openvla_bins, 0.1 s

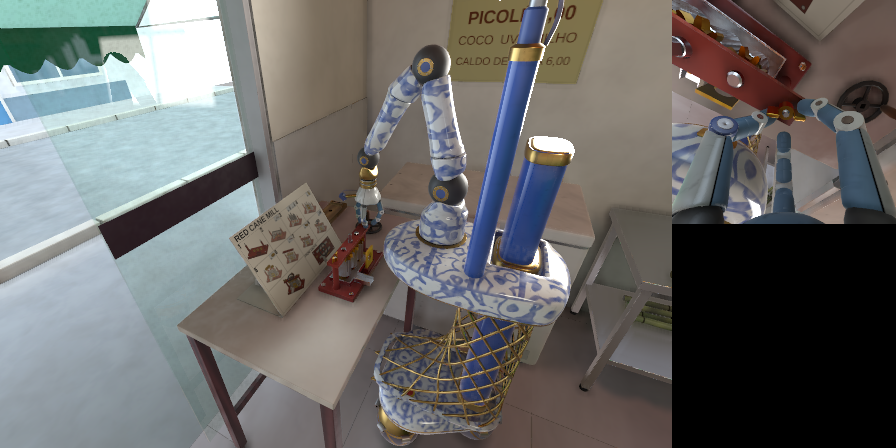R 117 -7 1180, 4 85 53, 41 -50 76, 31, tips 0 -19 146, 29 9 148, -18 10 146. Base. Camera 772, -4 -85 -53

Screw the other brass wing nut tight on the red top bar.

128 129 127 129 146 139 30 128 128 128 126 129 128 128 128 128 128 128 128
